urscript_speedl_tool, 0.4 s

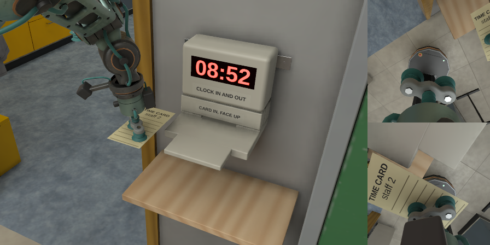R -92 446 659, 14 99 5, 31 0 -95, 0. L -238 281 810, 0 100 0, 33 0 -94, 40. Camera 663, 1 54 84, 100 -1 0

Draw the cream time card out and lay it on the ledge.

speedl(in_tool([-0.047, -0.056, 0.192, 0.00, 0.00, 0.00]), a=5) # right
rq_move(255) # right
speedl(in_tool([0.000, 0.000, 0.000, 0.00, 0.00, 0.00]), a=5) # left
rq_move(0) # left
